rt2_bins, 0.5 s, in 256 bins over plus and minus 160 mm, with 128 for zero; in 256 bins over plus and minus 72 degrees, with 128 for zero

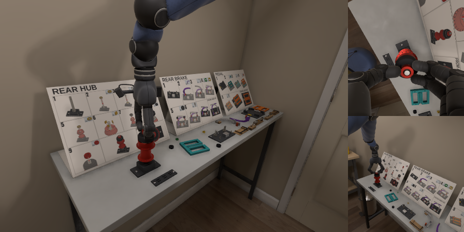R 820 -285 146, 0 -3 -100, 66 -75 2, 20, tips 0 -21 159, 15 21 160, -15 21 160. Base. Camera 548 162 421, 34 -86 -38, -92 -39 7

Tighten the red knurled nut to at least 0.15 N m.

0 129 128 128 128 128 75 251 128 136 124 128 122 125 128 121 125 128 128 128
